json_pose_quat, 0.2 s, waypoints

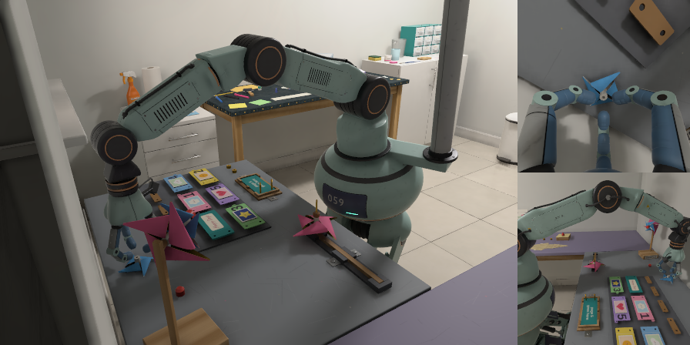R 616 -185 815, 0 0 -100, 22 98 0, 28, tips 0 -21 133, 19 11 133, -20 11 133. Base. Camera 959 472 1301, -69 -60 -41, -64 77 -4
{"arm": {"position": [0.616, -0.185, 0.815], "rotation": [0.002, 0.109, 0.994, 0.001], "gripper": 0.028, "thumb": [0.000, -0.021, 0.133], "index": [0.019, 0.011, 0.133], "middle": [-0.020, 0.011, 0.133]}, "base": [0.000, 0.000, 0.000]}

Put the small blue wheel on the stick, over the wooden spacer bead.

{"arm": {"position": [0.618, -0.185, 0.796], "gripper": 0.022, "thumb": [0.000, -0.019, 0.133], "index": [0.016, 0.009, 0.133], "middle": [-0.017, 0.010, 0.132]}, "base": [-0.001, 0.000, 0.000]}
